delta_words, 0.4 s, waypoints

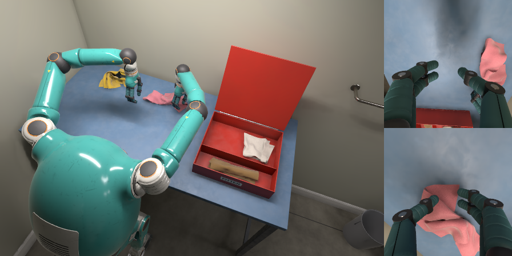R 7 1012 940, -2 100 -2, -65 -3 -76, 34, tips 0 -26 146, 12 25 147, -12 25 147. L -221 888 861, 4 100 -5, 36 4 93, 35, tips 0 27 145, 12 -25 147, -12 -25 146. Base. Camera 1053, 6 79 61, 100 -7 0

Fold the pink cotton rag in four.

R right 3 down 4 away 1 cw 8 open 1t500500500i500500500m500500500 L open 1t500500500i500500500m500499501 B500500500
